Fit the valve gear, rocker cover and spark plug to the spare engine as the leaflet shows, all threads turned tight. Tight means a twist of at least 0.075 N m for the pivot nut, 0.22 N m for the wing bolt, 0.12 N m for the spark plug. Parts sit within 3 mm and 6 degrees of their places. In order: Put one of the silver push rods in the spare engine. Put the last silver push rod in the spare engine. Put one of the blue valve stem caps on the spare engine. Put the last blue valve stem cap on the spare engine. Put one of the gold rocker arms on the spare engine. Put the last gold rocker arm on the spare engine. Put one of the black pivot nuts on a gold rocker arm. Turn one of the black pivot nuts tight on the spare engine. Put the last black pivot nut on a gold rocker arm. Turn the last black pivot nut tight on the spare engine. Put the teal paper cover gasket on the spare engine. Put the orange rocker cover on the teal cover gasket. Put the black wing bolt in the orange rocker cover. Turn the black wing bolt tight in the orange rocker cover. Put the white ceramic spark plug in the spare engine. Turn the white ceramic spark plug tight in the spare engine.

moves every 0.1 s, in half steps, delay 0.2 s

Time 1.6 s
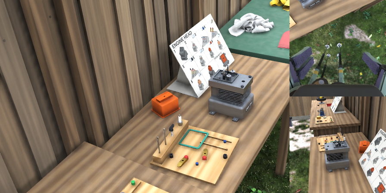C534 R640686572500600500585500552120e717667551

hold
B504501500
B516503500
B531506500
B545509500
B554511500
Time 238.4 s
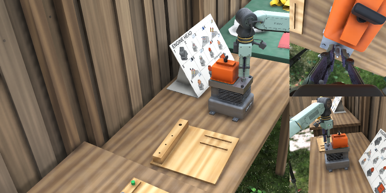C534 R579716598500600500517500599017e665683606

hold
R500500500500500500483
hold
hold
hold
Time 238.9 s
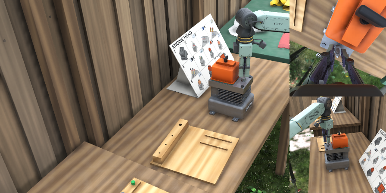C534 R579716598500600500515500599016e665684606

hold
hold
R500500500500512500500
R500500500500534500500
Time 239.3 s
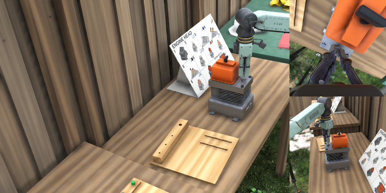C534 R579716598500600500515500599009e665684606

R500500500500564500500
R501500498500592500500e514450475
R501500498500608500500
R501500498500612500500e516436465
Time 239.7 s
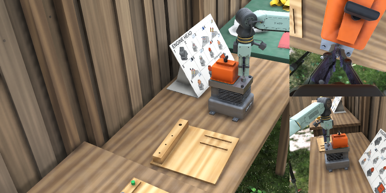C534 R579716598500600500538500592008e666681605

R501500498498614499500e509460478
R501500498500616500500e503476486
R501500498500614500500e500494496
R499500497500614500500e499504502
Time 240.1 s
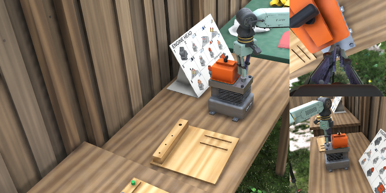C534 R579716598500600500593500537008e669670599

R499500497500616500500e501498498
R499500497500616500500e501496498
R499500497500616500500e499504504
R499500497500614500500e498508506
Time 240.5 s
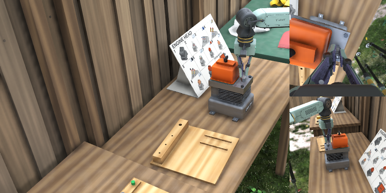C534 R579716598500600500591500458008e669669598

R499500497500614500500e500498500
R498500499500616500500e500498500
R498500499500614500500e499500502
R498500499500614500500e499502502
